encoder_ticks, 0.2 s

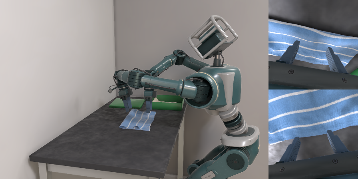R joints 115 -7 -110 84 -61 72 61, 393 108 853, 0 0 -100, 35 -94 0, 66. L joints 103 28 -105 73 116 -91 -117, 512 150 855, -23 -8 -97, 35 -94 0, 66. Torso joints 248. Base. Camera -375 1488 1300, 52 -83 -20, -85 -53 -1
3356,1972,792,2999,1353,2862,2738,66,3215,2363,854,2875,3365,1007,715,66,248,0,0,2048

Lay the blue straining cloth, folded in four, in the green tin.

3314,1955,755,2989,1323,2820,2748,66,3181,2359,825,2885,3351,1061,708,66,247,0,0,2048
